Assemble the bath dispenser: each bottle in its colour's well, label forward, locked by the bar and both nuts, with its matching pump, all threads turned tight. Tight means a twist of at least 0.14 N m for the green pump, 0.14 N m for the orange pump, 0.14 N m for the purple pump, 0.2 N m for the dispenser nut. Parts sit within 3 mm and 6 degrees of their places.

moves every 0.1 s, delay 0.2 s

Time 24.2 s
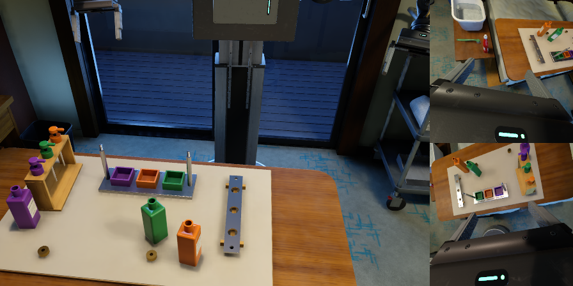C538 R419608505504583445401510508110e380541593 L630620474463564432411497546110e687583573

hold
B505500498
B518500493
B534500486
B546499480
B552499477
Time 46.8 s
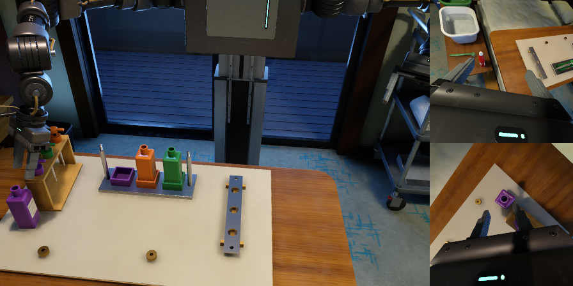C538 R381662423470591470430501571050e386583500 L616620436458564436415497553110e682583530

R498505500
hold
R500500500
hold
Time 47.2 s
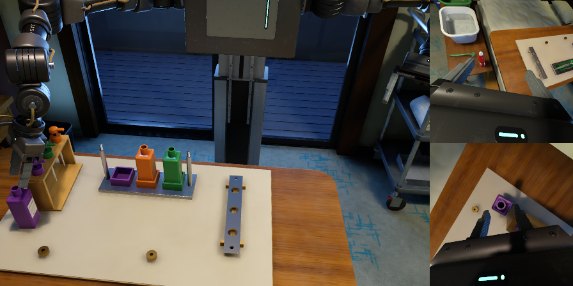C538 R379664422467590472435500576050e388585498 L616620436458564436415497553110e682583530

R500501500500500500492
R499502499
R498504499
R497509497
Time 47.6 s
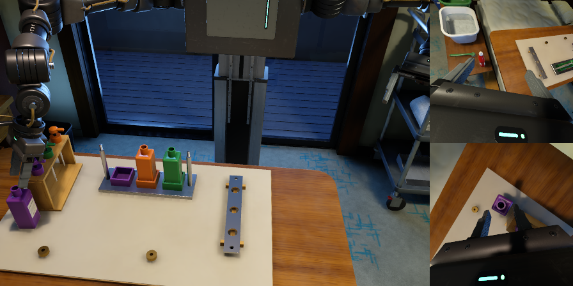C538 R379665422467590472434500576042e388585498 L616620436458564436415497553110e682583530

R495513496
R494515495500501500500
R494514495
R496511497
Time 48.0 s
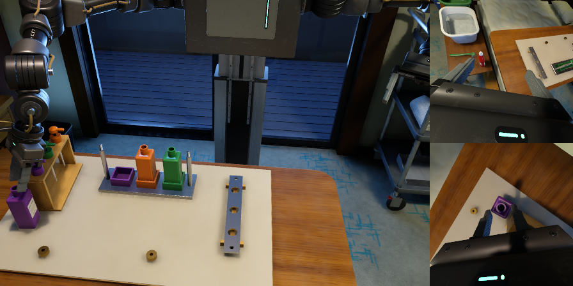C538 R378669421467590472435500576042e389587497 L616620436458564436415497553110e682583530

R497507498
hold
hold
R500500500
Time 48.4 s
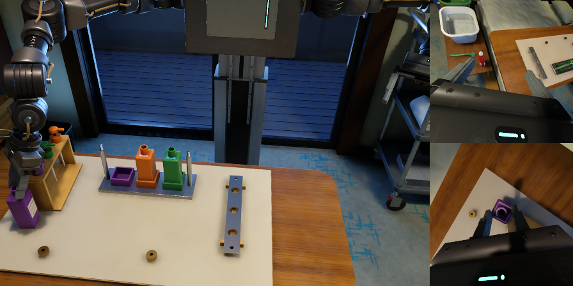C538 R376673419467590472435500576042e390589496 L616620436458564436415497553110e682583530

R500500500499500500473
hold
hold
hold
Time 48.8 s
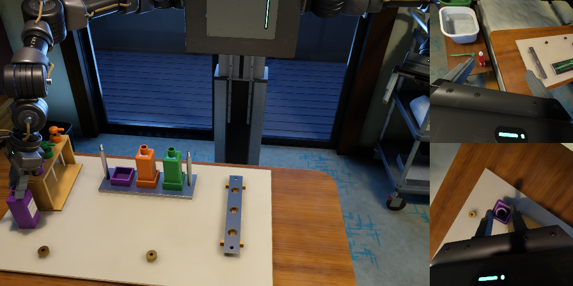C538 R376673419467590471435501576022e390590496 L616620436458564436415497553110e682583530

hold
hold
R500500500500500500492
hold
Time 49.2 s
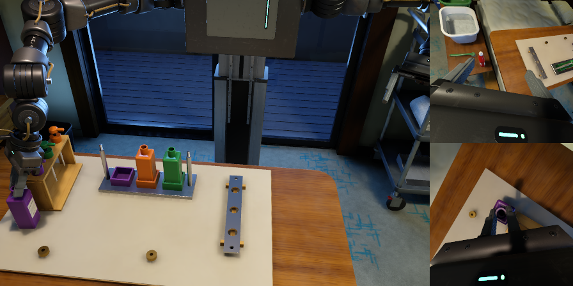C538 R376673419467590471435501576021e390590496 L616620436458564436415497553110e682583530

hold
hold
hold
R500495500
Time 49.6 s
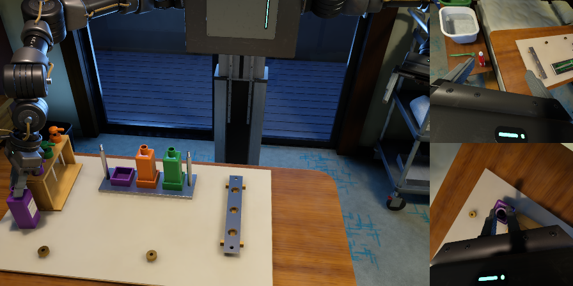C538 R376673419467590471435501576021e390590496 L616620436458564436415497553110e682583530

R500489500
R501477500500499500500
R502466501
R502453502500499500500
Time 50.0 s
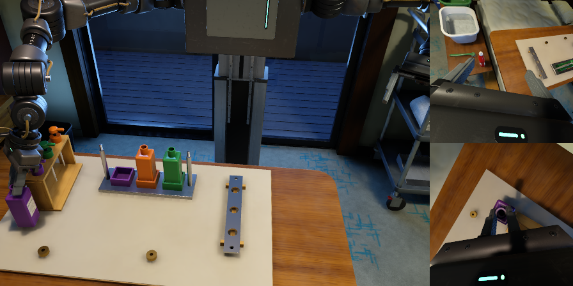C538 R376670419467590471435501576021e389589496 L616620436458564436415497553110e682583530

R503445502500498500500
R505441503500496500500e499462506
R509442506501493501500e500456510
R515445510501489501500e498455516
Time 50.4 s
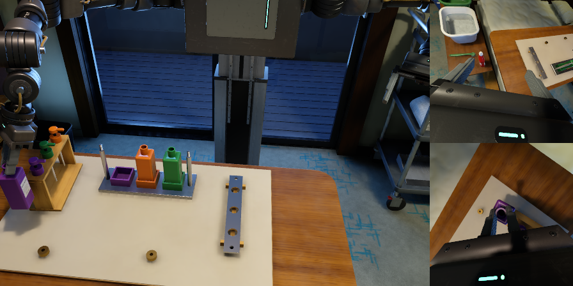C538 R378649420468590470432501574021e388576499 L616620436458564436415497553110e682583530

R522452515500484500500e494461522
R531464520500478499500e488472529
R538477526500472499500e483486533
R545490530501467500500e481497533
